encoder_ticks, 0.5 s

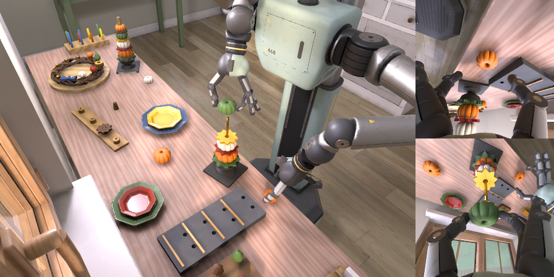R joints 129 17 -95 121 -70 11 77, 450 45 295, 37 21 -91, -53 85 -2, 51, tips 0 -36 145, 23 89 140, 0 33 146, -23 78 145. L joints 90 76 -101 130 -57 0 -16, 423 236 62, 16 -40 -91, 93 38 0, 86, tips 0 53 145, 23 -103 129, 0 -50 147, -23 -102 129. Torso joints 662. Base. Camera 977 561 839, -48 -55 -68, -75 66 -1
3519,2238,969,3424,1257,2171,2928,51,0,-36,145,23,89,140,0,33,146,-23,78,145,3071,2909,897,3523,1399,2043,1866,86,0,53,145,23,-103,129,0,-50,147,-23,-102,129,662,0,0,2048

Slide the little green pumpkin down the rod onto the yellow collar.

3519,2232,972,3419,1257,2170,2930,37,0,-27,143,23,89,140,0,19,144,-23,78,145,3071,2910,897,3523,1400,2043,1865,86,0,53,145,23,-103,129,0,-50,147,-23,-103,129,663,0,0,2048
